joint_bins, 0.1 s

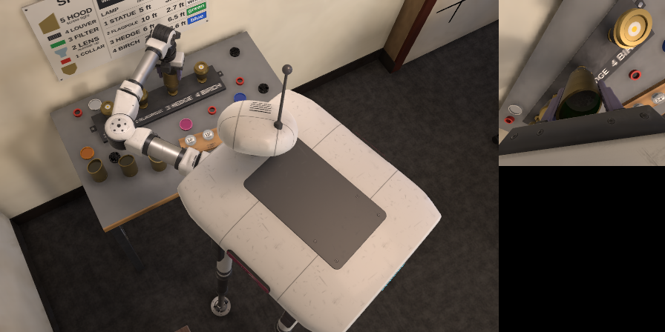R joints -28 93 87 96 87 93 164, 738 -184 132, 0 0 -100, -80 -60 0, 57. Torso joints 637. Base. Camera -163 439 1719, 25 -32 -91, -72 -69 5

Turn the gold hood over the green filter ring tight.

128 128 128 128 128 128 128 158 128 128 128 128
